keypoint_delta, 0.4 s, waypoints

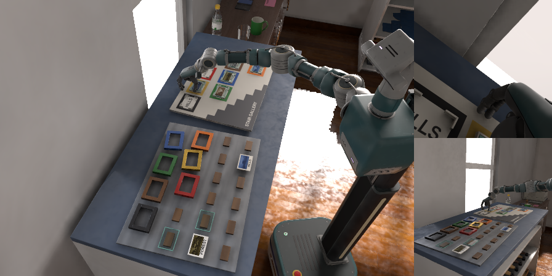R -79 1114 1304, 0 100 0, -94 0 33, 47, tips 16 16 125, 24 77 126, 6 78 125, -10 40 66, -21 40 59. Base. Camera 1144, 1 75 66, 100 -1 0

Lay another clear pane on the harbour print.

R501482501496501501505501498t497501499i500500500m500500500r500501500l500500499 B500500500
